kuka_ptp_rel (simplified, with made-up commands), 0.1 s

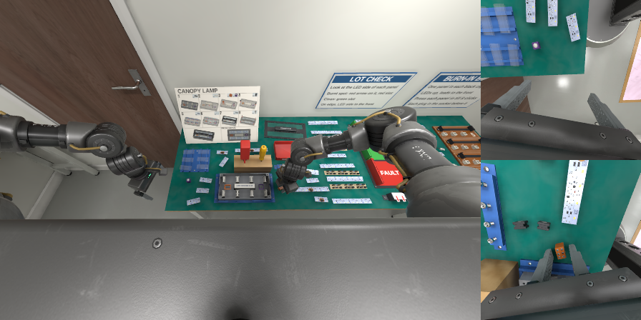R joints 68 26 -122 102 -52 -27 52, 378 -205 26, 0 0 -100, -94 -35 0, 32. L joints 84 54 -123 124 -58 -24 -131, 352 350 143, 0 0 -100, -97 26 0, 110. Torso joints 865. Base. Camera 116 0 782, 48 0 -88, 0 -100 0

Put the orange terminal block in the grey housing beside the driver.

R: PTP_REL {A1 -0.04, A2 0.05, A3 -0.01, A4 -0.13, A5 0.12, A6 0.07, A7 -0.18}
L: PTP_REL {A1 0.02, A2 -0.08, A3 0.01, A4 -0.02, A5 -0.05, A6 0.04, A7 0.08}
